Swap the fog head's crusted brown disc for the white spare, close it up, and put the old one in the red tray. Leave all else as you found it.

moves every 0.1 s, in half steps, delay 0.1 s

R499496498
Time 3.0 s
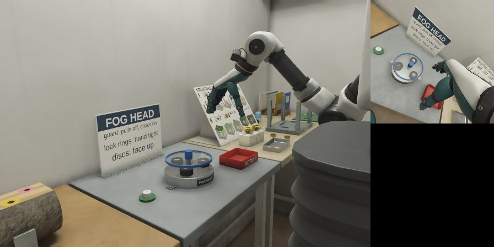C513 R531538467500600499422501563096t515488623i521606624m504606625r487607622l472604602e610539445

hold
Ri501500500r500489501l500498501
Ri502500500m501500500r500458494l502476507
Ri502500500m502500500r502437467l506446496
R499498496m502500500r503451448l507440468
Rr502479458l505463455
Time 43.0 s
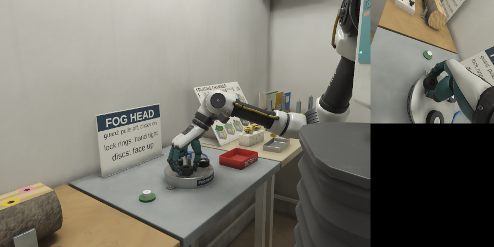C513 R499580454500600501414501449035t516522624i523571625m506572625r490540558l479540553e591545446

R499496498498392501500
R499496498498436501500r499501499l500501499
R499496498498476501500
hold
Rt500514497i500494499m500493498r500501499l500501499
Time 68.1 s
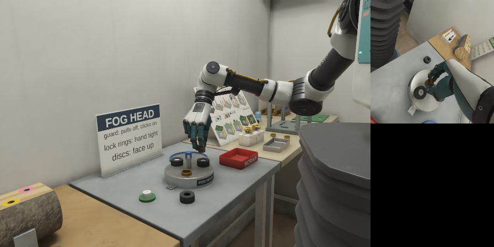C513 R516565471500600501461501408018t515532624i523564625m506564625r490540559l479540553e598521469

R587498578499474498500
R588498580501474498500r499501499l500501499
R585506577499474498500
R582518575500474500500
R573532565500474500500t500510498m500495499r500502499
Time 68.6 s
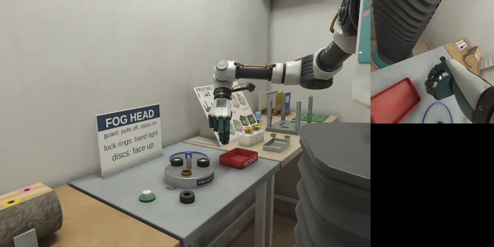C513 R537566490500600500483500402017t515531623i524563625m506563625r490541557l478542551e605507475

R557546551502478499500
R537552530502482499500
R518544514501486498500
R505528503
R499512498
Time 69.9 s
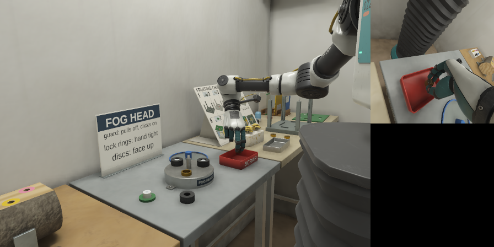C513 R548578500501600500499500400017t515532624i524564625m506563626r490543556l478542551e601516472

R501514498
R501530498
R499538496
R499532498501498502500
R499524498
R501518498
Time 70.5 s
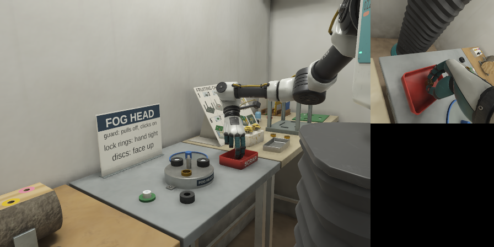C513 R548585501500600500499500400017t515532624i524564625m506563626r490543556l478542551e597521469

R501508496
hold
hold
hold
Rt500505499i499498500m500498499
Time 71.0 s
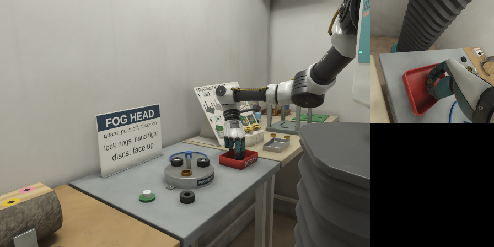C513 R548587500500600500500500400017t515531624i524563625m506563626r490543556l478542551e596522468

Rt501500500i500499500m500499500
Rt500498500i500502500m500502500
R501494498t500496500i500504500m500504500
R501478498t500492500i500509500m500510500r500499502l500499501
R499454496500504500500t500492500i500507500r500500504l500499503
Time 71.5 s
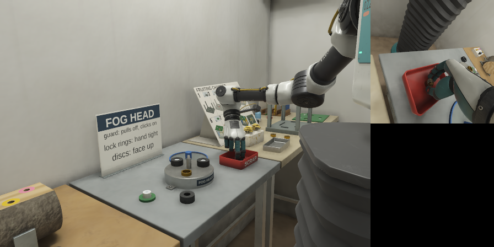C513 R548587500500600500500500400024t515528624i524567625m506566626r490543556l478542551e597521469

R491424490500508500500t500495500i500504500m500505500r500499503l500499503
R480402478500512500500m500501499r500498506l501499506
R458406457500514500500
R436424438500516500500r500499505l501499504
R418452425498516501500r500500502
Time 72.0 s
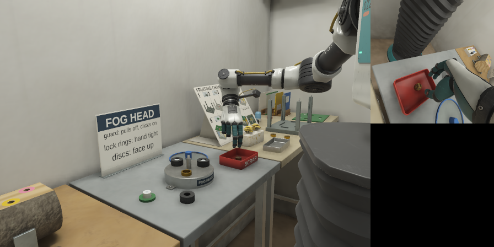C513 R542569495500600501491501400036t515521624i524572625m506573625r490540564l479540558e604509474

R410476418498516501500r500500502
R408492417500516500500
R405496416500516500500
R406496417500516500500
R405498416500516500500
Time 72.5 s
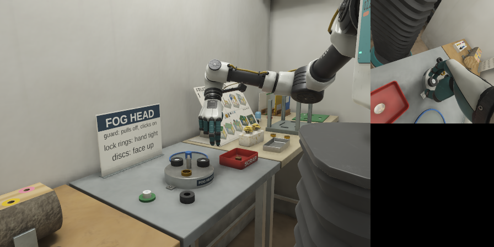C513 R520565476500600500478500402037t515521624i524572625m506573625r490540566l479539559e591525466

R408498417501518502500
R407496415501518502500
R409496416501516502500
R407496415500516500500
R408500417500516500500
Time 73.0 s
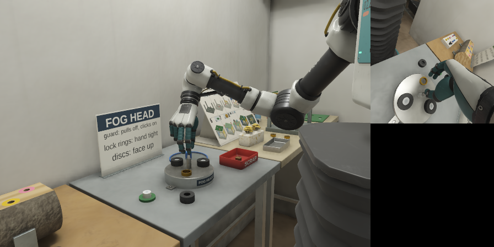C513 R497565456500600500464500407037t515521624i524572625m506573625r490540566l479539559e570538448

R408504417500516500500
R412518418501516502500
R418534425501516502500
R437554440502514501500
R456566458502512501500
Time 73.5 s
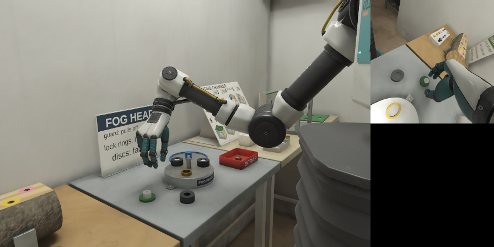C513 R475570436501600499452500412037t515521624i524572625m506573625r490540566l479539559e552542426

R477560477501510502500
R493544489501508502500
R499522498
hold
R501498498
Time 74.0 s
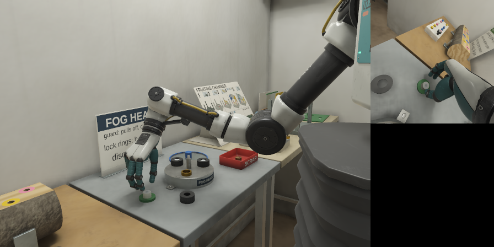C513 R471582433500600500446500416037t515521624i524572625m506573625r490540566l479539559e552543422

hold
hold
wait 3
R502512501
R503528505
R503534505
